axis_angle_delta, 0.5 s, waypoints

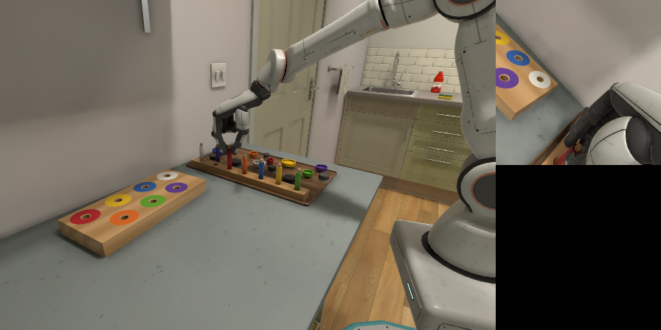R 675 -193 953, 4 0 -100, 100 -1 4, 5, tips 21 51 176, 34 78 179, 9 78 178, -14 57 91, -30 56 82. Base. Camera 405 593 1248, 24 -89 -39, -96 -27 3

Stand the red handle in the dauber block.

position: 4.7 8.6 3.2; rotation: 0.00 0.01 1.00 0.5; gripper: 0.0; thumb: 0.1 1.0 -0.3; index: -0.1 -0.6 -0.2; middle: 0.0 -0.5 -0.3; ring: 0.0 0.1 -0.8; little: 0.0 0.2 -0.6
base: 0.0 0.0 0.0
